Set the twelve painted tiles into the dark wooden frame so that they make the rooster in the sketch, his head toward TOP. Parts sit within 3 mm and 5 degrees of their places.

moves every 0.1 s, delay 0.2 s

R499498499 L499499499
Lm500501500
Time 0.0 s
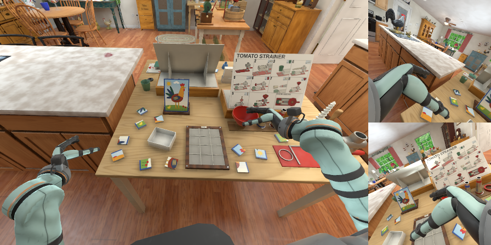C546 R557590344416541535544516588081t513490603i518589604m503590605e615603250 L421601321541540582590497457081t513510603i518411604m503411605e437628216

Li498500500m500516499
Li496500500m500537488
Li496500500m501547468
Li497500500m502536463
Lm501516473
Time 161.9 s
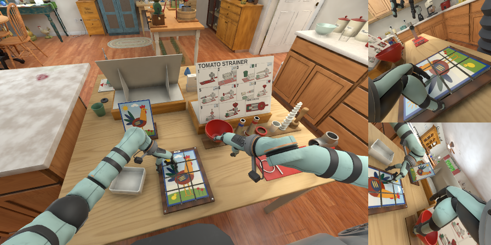C546 R538613327492594533426472562047t513499604i513580605m505537562e627572271 L484653324510593464403501476042t512498605i513423605m505463562e429606270

L498494499
L499490499
L500489499
L501490499t500503500i500497500
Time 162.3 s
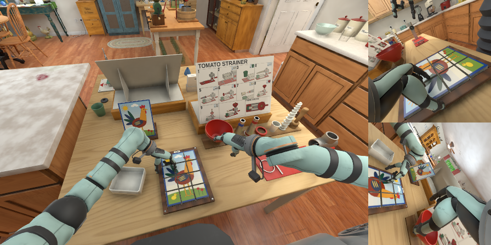C546 R538613327492594533426472562047t513499604i513580605m505537562e627572271 L483652324510593464403500476042t512498605i513423605m505463562e428606270

L501493499
hold
hold
hold
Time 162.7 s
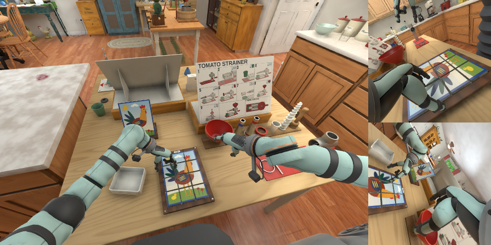C546 R538613327492594533426472562047t513499604i513580605m505537562e627572271 L483648324510593464403501476045t512500604i513421605m505463562e427606270

hold
L499496499
L498492498
L493486496502498501500
L487482494504495503500
L477479489506490505500
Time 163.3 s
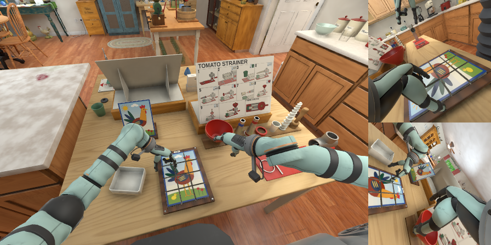C546 R538613327492594533426472562047t513499604i513580605m505537562e627572271 L483646324509593464403500475047t512501604i513420605m505463562e427606270

L467476485509486506500e464507472
L459475481511483507500e461507464
L455476479513481507500e460505459
L453477478514480506500e463504455
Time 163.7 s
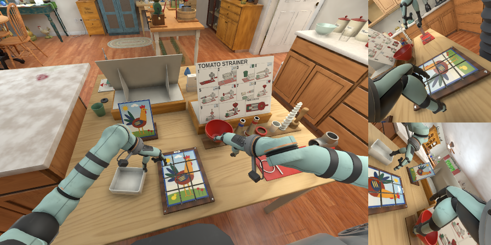C546 R538613327492594533426472562047t513499604i513580605m505537562e627572271 L471637319507597477409496459047t512501604i513420605m505463562e414608262

L453477479514480505500e469502453
L453477479514480505500e475501451
L453477479515480504500e481501448
L453478479515479502500e487501444
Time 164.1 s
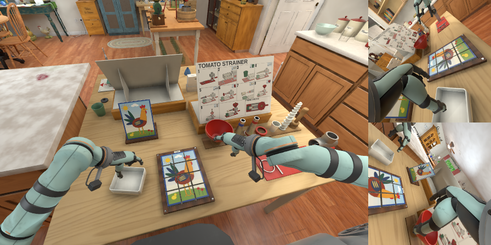C546 R538613328492594533426472562047t513499604i513580605m505537562e627572271 L451627311501600500426501433047t512501604i513420605m505463562e399610242

L454478479515480501500e494501443
L457480481514482500500e501501448
L463484484512484500500e506502456
L474488489509489500500
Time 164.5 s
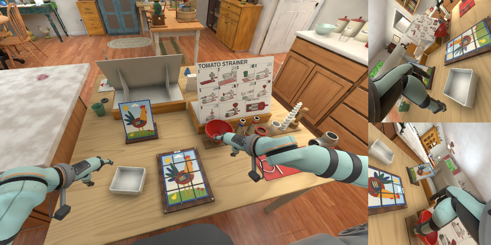C546 R538613328492594533426472562047t513499604i513580605m505537562e627572271 L431618303496597522449517416047t512501604i513420605m505463562e393610218

L484492493506493500500
L492496497
hold
hold
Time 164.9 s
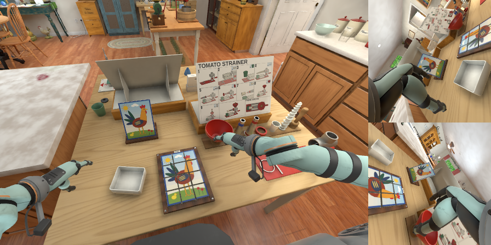C546 R538613328492594533426472562047t513499604i513580605m505537562e627572272 L421613299493594533462528412047t512501604i513420605m505463562e395611204

hold
hold
hold
hold
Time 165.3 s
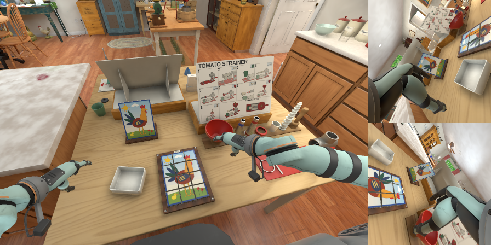C546 R538613328492594533426472562047t513499604i513580605m505537562e627572271 L421613299492594533462528412047t512501604i513420605m505463562e395611203

hold
hold
hold
